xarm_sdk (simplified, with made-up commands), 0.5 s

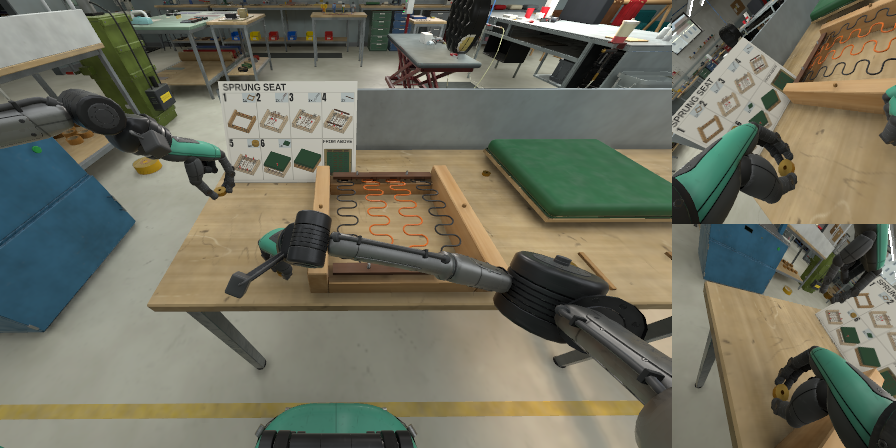R 415 120 41, 2 2 -100, 74 67 3, 17, tips 15 29 124, 23 60 125, 6 62 125, -10 40 60, -21 40 54. L 552 260 151, -1 -1 -100, -82 57 0, 17, tips 16 -30 124, 24 -62 125, 6 -63 124, -10 -43 56, -22 -42 51. Base. Head 0 38. Camera 154 0 465, 68 0 -73, 0 -100 0
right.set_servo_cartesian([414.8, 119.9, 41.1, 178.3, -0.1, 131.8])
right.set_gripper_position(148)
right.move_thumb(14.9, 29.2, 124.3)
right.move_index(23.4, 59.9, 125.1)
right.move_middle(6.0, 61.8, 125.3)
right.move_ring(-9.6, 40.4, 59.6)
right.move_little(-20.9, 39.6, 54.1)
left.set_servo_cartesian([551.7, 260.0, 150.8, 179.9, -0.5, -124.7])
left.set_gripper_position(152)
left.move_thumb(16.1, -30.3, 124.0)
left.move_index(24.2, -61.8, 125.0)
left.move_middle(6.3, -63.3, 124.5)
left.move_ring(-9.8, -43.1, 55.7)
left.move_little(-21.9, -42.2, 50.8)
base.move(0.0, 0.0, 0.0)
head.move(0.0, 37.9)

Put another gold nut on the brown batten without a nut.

right.set_servo_cartesian([417.2, 131.8, 138.4, 178.2, -0.1, 142.0])
right.set_gripper_position(19)
right.move_thumb(15.8, 45.3, 119.9)
right.move_index(22.2, 54.0, 123.2)
right.move_middle(5.8, 53.8, 122.2)
right.move_ring(-10.0, 41.8, 56.5)
right.move_little(-21.2, 41.1, 51.3)
left.set_servo_cartesian([551.3, 259.9, 150.9, 179.9, -0.4, -124.7])
left.set_gripper_position(18)
left.move_thumb(15.1, -42.3, 121.0)
left.move_index(23.2, -57.8, 124.0)
left.move_middle(5.6, -54.7, 121.1)
left.move_ring(-9.9, -43.3, 55.5)
left.move_little(-21.5, -42.2, 50.9)
base.move(-0.1, 0.1, 0.0)
